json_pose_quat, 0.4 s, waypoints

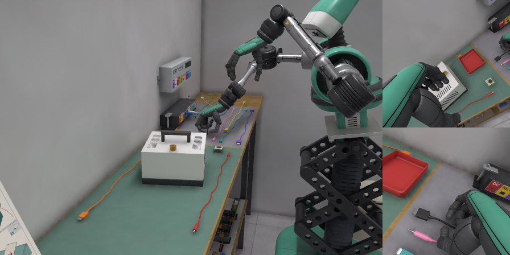R 547 99 15, -1 34 -94, 100 1 -1, 6, tips 18 32 107, 18 62 108, 7 44 74, -10 40 66, -22 39 59. L 373 331 308, 0 0 -100, -100 0 0, 61, tips 15 -9 125, 21 -85 126, 4 -85 125, -12 -86 122, -27 -87 110. Base. Camera 218 1621 538, 24 -92 -30, -97 -26 1
{"right": {"position": [0.547, 0.099, 0.015], "rotation": [0.125, -0.692, -0.701, -0.119], "gripper": 0.006, "thumb": [0.018, 0.032, 0.107], "index": [0.018, 0.062, 0.108], "middle": [0.007, 0.044, 0.074], "ring": [-0.010, 0.040, 0.066], "little": [-0.022, 0.039, 0.059]}, "left": {"position": [0.373, 0.331, 0.308], "rotation": [0.000, 0.707, -0.707, 0.000], "gripper": 0.061, "thumb": [0.015, -0.009, 0.125], "index": [0.021, -0.085, 0.126], "middle": [0.004, -0.085, 0.125], "ring": [-0.012, -0.086, 0.122], "little": [-0.027, -0.087, 0.110]}, "base": [0.000, 0.000, 0.000]}

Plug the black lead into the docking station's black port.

{"right": {"position": [0.557, 0.097, -0.003], "rotation": [0.083, -0.697, -0.708, -0.081], "gripper": 0.007, "thumb": [0.017, 0.031, 0.106], "index": [0.018, 0.063, 0.107], "middle": [0.006, 0.043, 0.074], "ring": [-0.010, 0.040, 0.065]}, "left": {"position": [0.373, 0.332, 0.308], "index": [0.021, -0.084, 0.126], "middle": [0.004, -0.084, 0.125], "little": [-0.027, -0.087, 0.109]}}
